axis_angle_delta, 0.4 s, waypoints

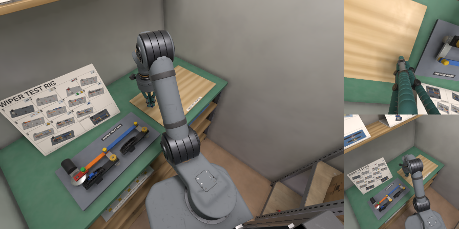R 598 52 76, 2 -1 -100, -100 7 -2, 13. Camera 11 142 732, 57 -21 -79, -35 -94 0

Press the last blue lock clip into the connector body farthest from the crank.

position: -7.6 5.9 3.3; rotation: -0.07 0.01 1.00 23.9; gripper: 0.0
